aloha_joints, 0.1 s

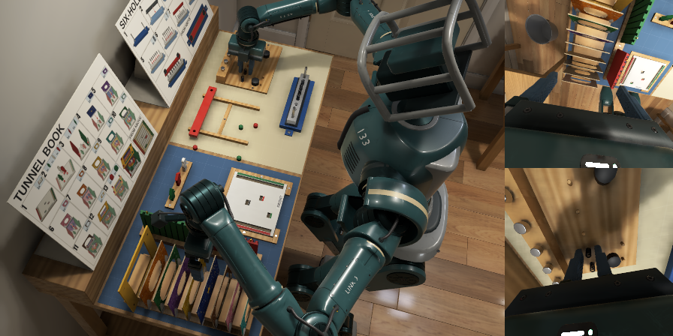R joints 82 59 -95 84 -92 77 -64, 498 -375 829, 1 1 -100, -100 1 -1, 22. L joints 112 72 -85 105 -75 114 -144, 384 372 1084, -1 0 -100, 0 -100 0, 110. Torso joints 350. Base. Camera 223 770 2067, 11 -53 -84, -97 -26 4
[1.953, 1.261, -1.478, 1.837, -1.316, 1.986, -2.507, 1.00, 1.435, 1.037, -1.656, 1.470, -1.611, 1.350, -1.118, 0.20, 0.350, 0.000, 0.000, 0.000]

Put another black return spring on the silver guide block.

[1.953, 1.261, -1.478, 1.837, -1.316, 1.986, -2.507, 1.00, 1.437, 1.037, -1.655, 1.471, -1.610, 1.353, -1.118, 0.00, 0.350, 0.000, 0.000, 0.000]
